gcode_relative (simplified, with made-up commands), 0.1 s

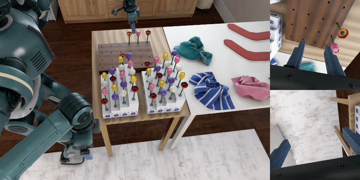R 314 -363 319, 0 0 -100, 0 100 0, 110. L 532 278 241, 14 -1 -99, -7 100 -2, 41. Base. Camera 418 -599 945, 9 55 -83, 99 -11 3

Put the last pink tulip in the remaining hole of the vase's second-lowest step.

T2 G91 G1 X9.9 Y17.4 Z-7.7 A0.3 B-0.1 C0.3 S40.5
